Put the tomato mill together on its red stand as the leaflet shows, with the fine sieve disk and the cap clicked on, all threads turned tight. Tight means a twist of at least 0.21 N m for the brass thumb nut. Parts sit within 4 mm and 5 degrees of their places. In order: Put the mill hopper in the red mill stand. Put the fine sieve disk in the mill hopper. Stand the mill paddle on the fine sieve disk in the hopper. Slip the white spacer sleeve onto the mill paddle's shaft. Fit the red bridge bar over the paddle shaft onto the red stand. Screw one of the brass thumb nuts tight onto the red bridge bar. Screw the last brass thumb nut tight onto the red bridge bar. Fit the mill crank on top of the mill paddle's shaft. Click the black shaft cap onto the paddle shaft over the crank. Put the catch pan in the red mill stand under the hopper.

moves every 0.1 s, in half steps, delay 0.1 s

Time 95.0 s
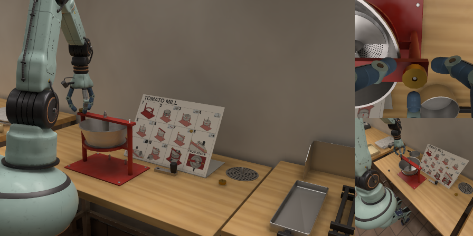C516 R396593611499600499443500582048t500468647i528516647m472516646e394478541

R500500500500400500500
R500500500500400500500
R500500500500398500500
R500500500500398500500
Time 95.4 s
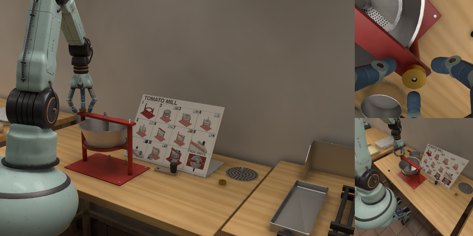C516 R396593611500600499402500521048t500468647i528516647m472516646e394478541

R500500500501400502500
R500500500501402502500
R500500500500400500500
R500500500500400500500
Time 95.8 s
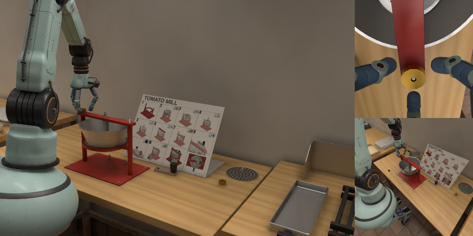C516 R396593611499600499414499449048t500468647i528516647m472516646e394478541

R500500500500400500500
R500500500500406500500
R500500500501440502500
hold
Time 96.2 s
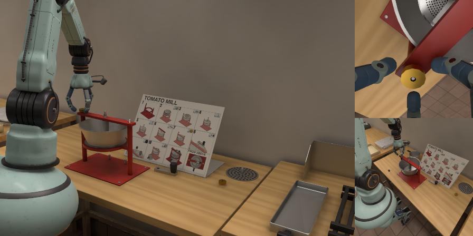C516 R396593611499600498466498406048t500468647i528516647m472516646e394478541

hold
hold
Rt500505500i496498500m503498501
hold
Rt500505500i496498500m504498500
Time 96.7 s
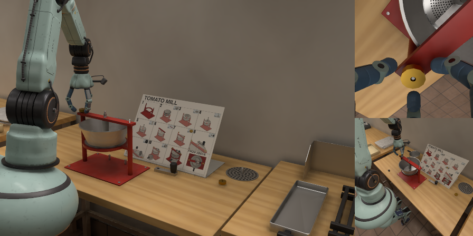C516 R396593611499600499470498405044t500471647i526515647m473515647e394478541

Rt500505500i496498500m505497500
Rt500505500i496498500m505497500
Rt500505500i496498500m505498500
Rt500505500i496498500m505497500
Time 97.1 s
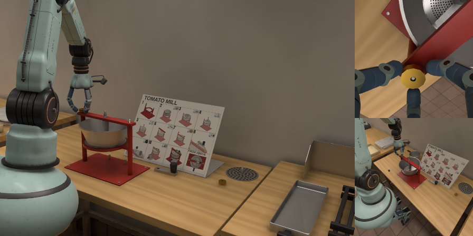C516 R396593611499600499470498405033t500477647i521512647m478512647e394478541

Rt500501500i496497500m505497500
Rt500499500i496497500m505497500
Ri496497500m501500499
Rt500502499i499500500m502499499
Rt500515494i485492492m516491491
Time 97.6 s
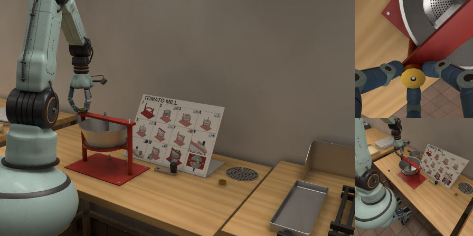C516 R396593611499600499470498405027t500477647i517509647m481510647e394478541

Rt500523489i475486483m528484483
Rt500523488i473485482m529483481
R499500498500512500500m528484481
R497502499499536498500
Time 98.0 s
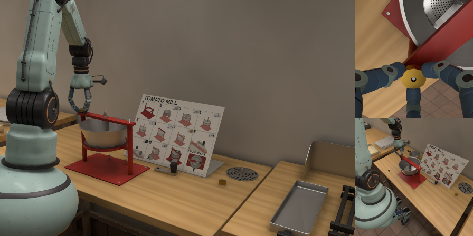C516 R396594611499600499469498405022t500480646i516509646m483509646e394478541

R496502500499566498500t500523488i472485481m529483480
R496500500500592500500t500526486i468485477m531480477
R497500499500606500500t500528483i464485473m532478473
R497500499500610500500t500530482i462486471m532476472
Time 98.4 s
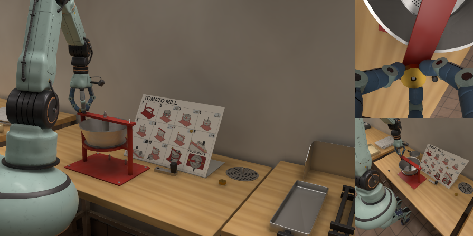C516 R396594611499600499424499435022t500480646i518505646m486511646e394478541

R497500499500610500500
R497500499500610500500i462487471
R497500499500612500500
R498500501498610501500
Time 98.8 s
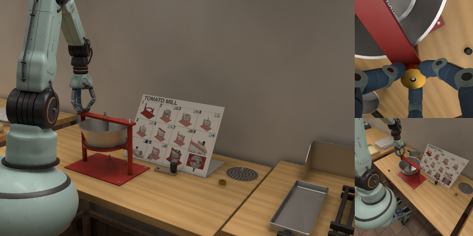C516 R396594611499600499401500511021t500481646i517505645m485511646e394478541

R498500501498610501500i462488472m532475471
R497500499498612501500
R497500499500612500500
R500500500499610498500
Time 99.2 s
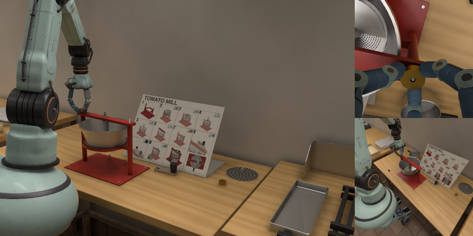C516 R396594611499600499441500581021t500481646i516507645m484510646e394478541

R500500500500610500500
R500500500498612501500
R500500500498610501500
R500500500500610500500t500526485i466489476m531476475
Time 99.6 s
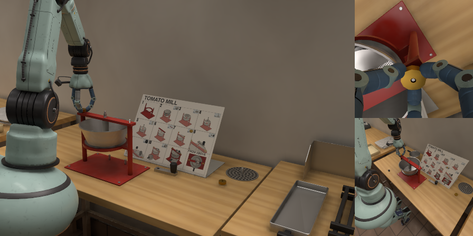C516 R396594611499600499519501598021t500481646i516507645m483511646e394478541

R499500498500610500500t500525486i466490477m530476476
R499500498500612500500t500520489i471493483m524479482
R499500498500610500500t500522487i468491479m528477478
R499500498500612500500t500525485i465489475m532475473
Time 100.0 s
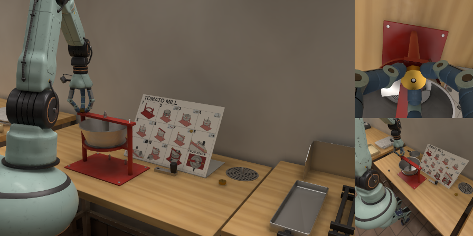C516 R396594611500600499585501553021t500482646i516508646m483511646e394478541

R499500498498600501500t500528483i462487471m535473469
R498500497498582501500t500527483m534472469
R500500496500554500500i461490471m532469469
R500500496500524500500i460492471m529467470
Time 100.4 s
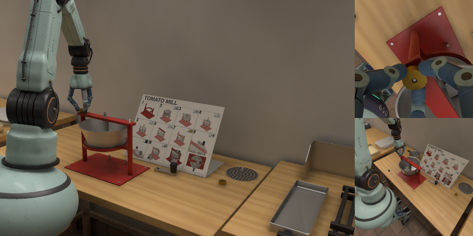C516 R396594611500600499599500490021t500483645i518504645m487515646e394479542

Ri459495471
R499500498
Rt501526484i458496471m527465470
R499498498500522500500
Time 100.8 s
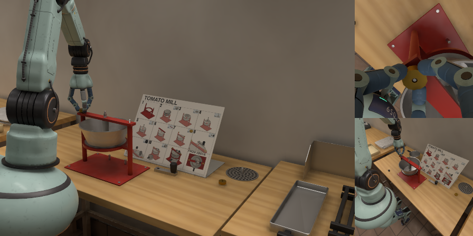C516 R396594611500600499599500484021t500483645i518504645m487515646e394478542

R499498498500560500500t501526484i458497471m527464469
R499500498500564500500
R498500497500536500500t501526484i457499471m526462469
Rt501526484
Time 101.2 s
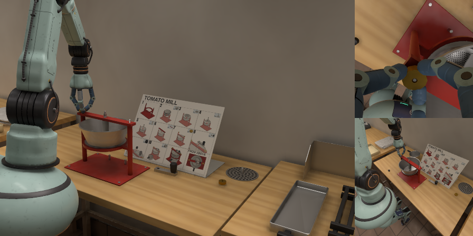C516 R396594611500600499588500453021t500483645i518503645m488516646e394479542

Rt501526484i457500471
Rt501526484i456501471m525460468
Rt501514493i473498486m519477484
R498498497t500501500i499500500m501500500
Rt500498500i502501500m498501500
Rt500496500i502503500m495501500
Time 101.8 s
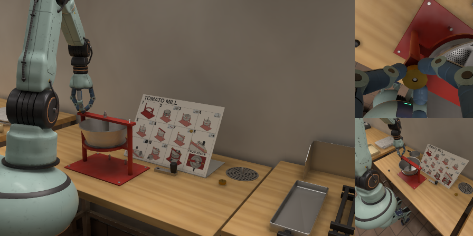C516 R396594611500600499588500452024t500482646i520503646m488517646e394478541

Rt500489500i507508500m488503500
Rt500488501i508510500m486501500
Rt500492501i508510500m490499501
Ri502507501
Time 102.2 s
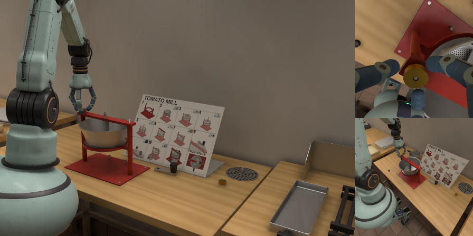C516 R395594611499600499587500451043t500471646i527511646m476519646e394478541

Ri499503500m498498500
Ri498501500
hold
R500496500
R500488500
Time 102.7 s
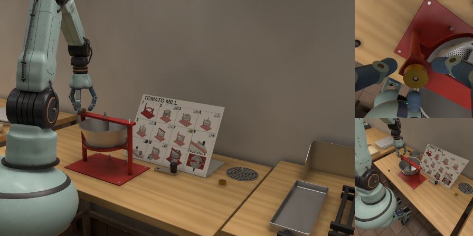C516 R395594611499600499587500451047t500469646i528516646m473516646e394478541

R500474500t500499500
R513464487502494499500
R535460470507482496500
R558464449511470491500
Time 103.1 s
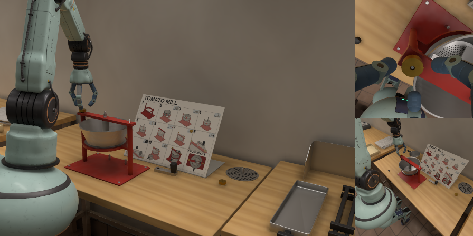C516 R398588609500600500589500454047t500468646i528516646m473516646e394477537

R573476435513462490500
R580488431513458487500
R584492431511456484500
R587492434509456483500
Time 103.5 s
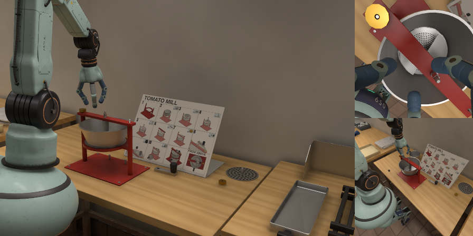C516 R414583596506599511598496481047t500468646i528516646m473516646e392474519

R590492439506456483500
R595494445502456480500
R598496453498456480500
R599498459495454480500
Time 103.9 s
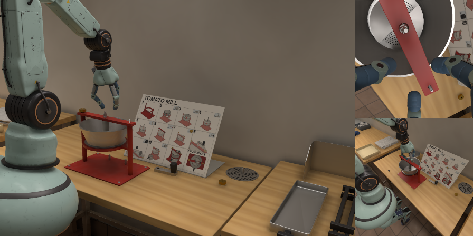C516 R433581583513597519598484514047t500468646i528516646m473516646e385473510

R603498466491454482500
R605500470489456481500
R610500474487454482500
R608504478485456483500
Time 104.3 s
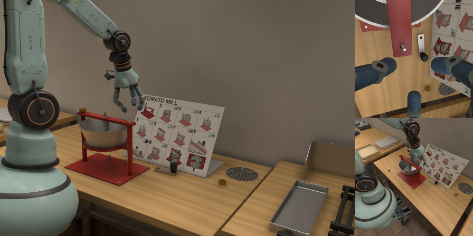C516 R455581576519596519585474547047t500468646i528516646m473516646e385473516

R608512478485456486500
R607522480484458489500
R605534484485462490500
R599546487485464495500
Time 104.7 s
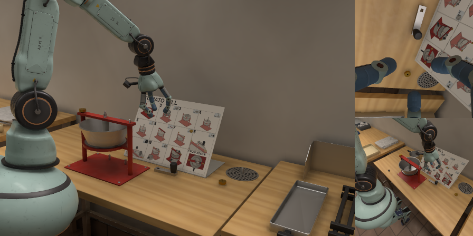C516 R478584571521596515563474574047t500468646i528516646m473516646e397475526

R596556489487468498500
R591564492488472500500
R585572494489474504500
R583576495490476506500
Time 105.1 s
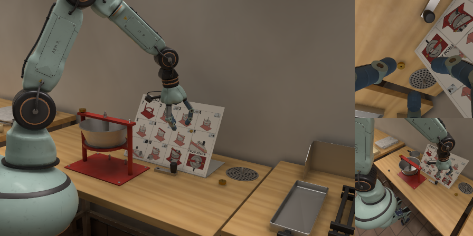C516 R498596568518598511543482588047t500468646i528516646m473516646e418482535

R582578497490476506500
R581578496490478506500
R581578496491478508500
R581578496492476507500
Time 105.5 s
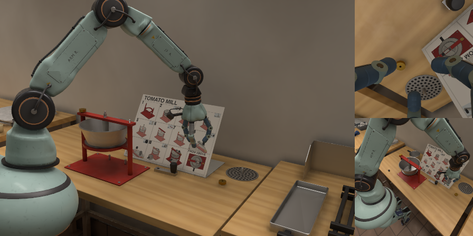C516 R515613566510599506528491596047t500468646i528516646m473516646e439496541

R580578497492476507500
R577574496492478507500
R574570495492478507500
R562560495494482506500
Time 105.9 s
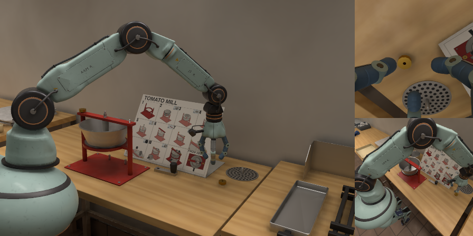C516 R532629565503600502511498599047t500468646i528516646m473516646e458515544

R545544497498488504500
R527526498498492501500
R510510501
hold
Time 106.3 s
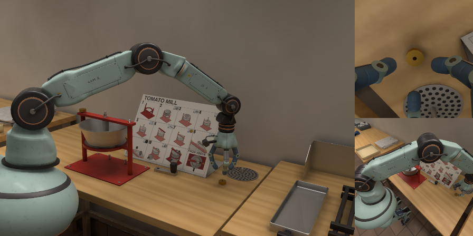C516 R541637564500600499502501600047t500468646i528516646m473516646e467531544

hold
hold
hold
R500522500t500503499i497499499m503498499
R499544498t500513496i485492494m515491494
